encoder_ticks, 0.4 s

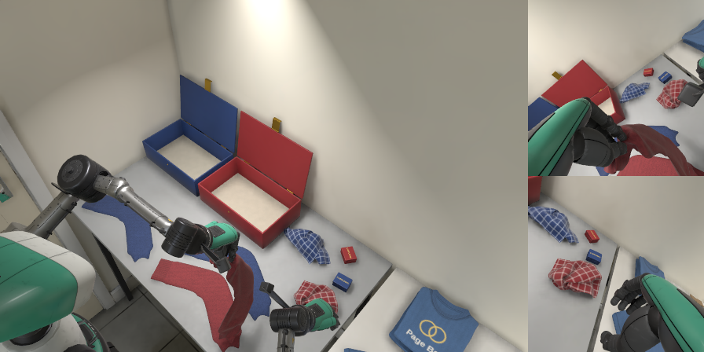R joints 67 76 -58 113 57 -69 49, 531 -340 157, 0 0 -100, 99 -17 0, 40, tips 15 19 124, 21 74 125, 4 74 125, -13 74 122, -28 77 109. L joints 122 5 -87 93 77 -95 89, 455 -116 328, 0 1 -100, -100 -5 0, 0, tips 15 -38 125, 22 -52 126, 1 -50 126, -12 -47 122, -28 -49 109. Torso joints 228. Base. Camera 116 -561 1205, 50 47 -73, 67 -74 -1
2809,2914,1393,3335,2700,1266,2602,40,15,19,124,21,74,125,4,74,125,-13,74,122,-28,77,109,3441,2107,1063,3105,2924,966,3063,0,15,-38,125,22,-52,126,1,-50,126,-12,-47,122,-28,-49,109,228,0,0,2048

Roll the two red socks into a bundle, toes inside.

2809,2914,1393,3334,2700,1266,2601,40,15,18,124,21,75,125,4,75,125,-12,75,122,-28,77,109,3455,2071,1078,3046,2933,956,3038,0,19,-74,107,19,-31,116,4,-40,120,-12,-47,122,-28,-50,109,228,0,0,2048
